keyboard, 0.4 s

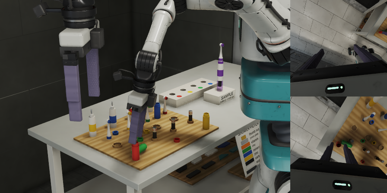R -46 677 1403, -16 99 6, 33 0 95, 43. L -135 377 954, 0 100 0, 17 0 99, 128. Base. Camera 769, -1 36 93, 100 2 0

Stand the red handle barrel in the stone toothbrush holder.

R> d1 f33
